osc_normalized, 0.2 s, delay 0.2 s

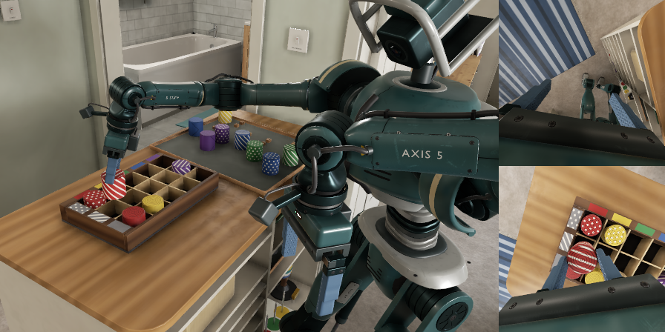R 623 -288 153, 23 -5 -97, -23 -97 0, 54. L 370 259 252, 0 0 -100, 0 -100 0, 110. Base. Camera 609 661 659, -30 -84 -46, -95 31 6

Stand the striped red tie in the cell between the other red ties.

[0.003, 0.000, -0.007, 0.000, 0.000, 0.000, 0.13, 0.000, 0.000, 0.000, 0.000, 0.000, 0.000, -1.00, 0.000, 0.000, 0.000]
